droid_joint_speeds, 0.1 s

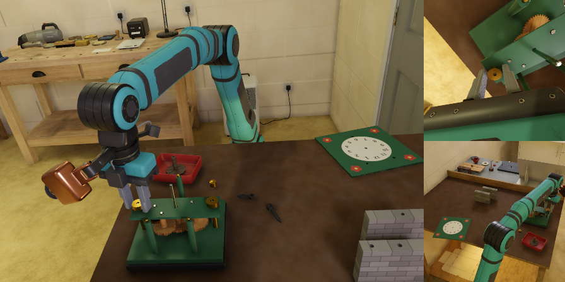R joints 10 21 69 0 91 0, 852 -135 1002, -1 0 -100, 18 98 0, 32. Base. Camera 1335 164 1453, -83 -21 -51, -19 98 -10

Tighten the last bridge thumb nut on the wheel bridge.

[0.00, 0.00, 0.01, -0.02, -0.02, -2.07, 0.71, 0.000, 0.000, 0.00]
